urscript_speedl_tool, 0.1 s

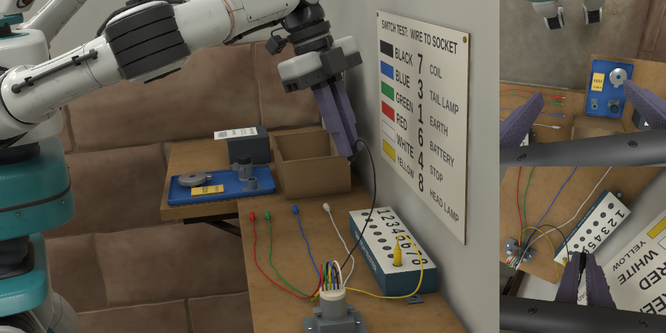R 132 300 923, 26 96 -13, 81 -14 56, 10. L -214 156 1208, 0 100 0, -34 0 94, 128. Camera 507, -3 33 94, 100 10 0

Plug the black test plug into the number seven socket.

speedl(in_tool([-0.148, -0.060, 0.066, 0.03, -0.60, -0.37]), a=5) # right
rq_move(255) # right
speedl(in_tool([0.000, 0.000, 0.000, 0.00, 0.00, 0.00]), a=5) # left
rq_move(0) # left
